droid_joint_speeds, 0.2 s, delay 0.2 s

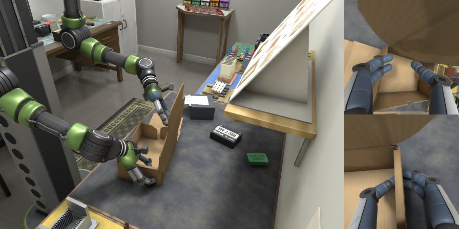R joints -4 -3 77 55 -54 44, 540 -120 28, 62 9 -78, 15 -99 1, 3, tips 0 -12 143, 12 9 144, -12 8 145. L joints 0 -14 96 77 -50 68, 505 86 124, 57 -28 -77, 26 -83 50, 38, tips 0 29 146, 12 -27 147, -12 -27 146. Torso joints 792. Base. Camera 814 -631 691, -30 77 -57, 92 39 3

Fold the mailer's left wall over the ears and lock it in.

[0.00, 0.00, 0.00, 0.00, 0.00, 0.00, 1.00, 0.000, 0.000, 0.000, 0.000, 0.000, 0.000, 0.000, 0.000, 0.000, -0.04, 0.11, 0.04, -0.44, -0.33, 0.11, 0.46, 0.000, 0.000, 0.000, 0.000, 0.000, 0.000, 0.000, 0.000, 0.000, 0.000, 0.000, 0.000, 0.00]
